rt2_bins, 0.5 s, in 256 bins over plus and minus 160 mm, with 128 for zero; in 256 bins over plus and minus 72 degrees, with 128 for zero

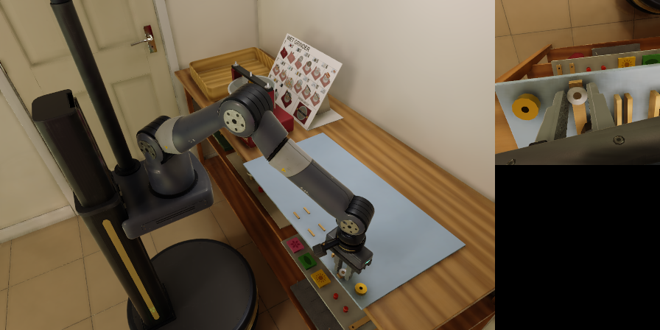R 360 -505 27, 0 0 -100, -17 99 0, 24. Base. Camera -44 -858 841, 31 70 -65, 89 -46 -7

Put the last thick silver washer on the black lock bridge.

0 128 130 140 128 128 128 255 128 128 128
